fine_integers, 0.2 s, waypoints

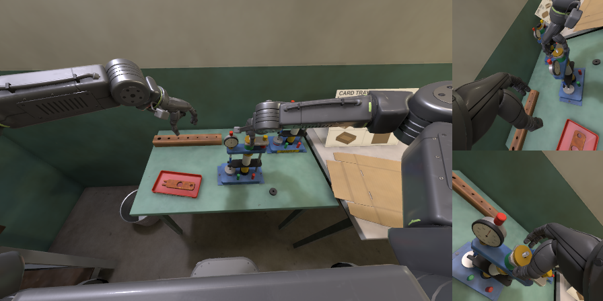R 537 -119 270, 2 -1 -100, 100 -1 2, 49, tips 13 7 105, 20 69 106, 5 69 105, -9 35 48, -19 35 43. L 508 107 363, 0 0 -100, -76 65 0, 56, tips 12 -5 104, 20 -74 105, 5 -74 106, -8 -33 55, -17 -33 50. Base. Head -3 50. Camera 131 -4 688, 64 -3 -77, -5 -100 0
53656,-11875,26962,22249,21940,122,4948,1294,658,10462,2002,6870,10553,521,6862,10516,-877,3531,4761,-1850,3488,4324,50764,10713,36320,13160,-28492,-27,5638,1247,-482,10428,1969,-7378,10549,541,-7382,10553,-803,-3334,5518,-1749,-3253,5020,0,0,0,-524,8742

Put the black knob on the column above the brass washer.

53603,-11816,26980,22245,21953,127,5684,1235,426,10457,2000,7372,10543,518,7296,10512,-877,3431,5061,-1750,3188,4724,50705,10787,36390,13157,-28472,-78,5626,1251,-412,10412,1962,-7440,10539,536,-7454,10548,-805,-3333,5517,-1818,-3253,4945,-4,-5,-1,-513,8744
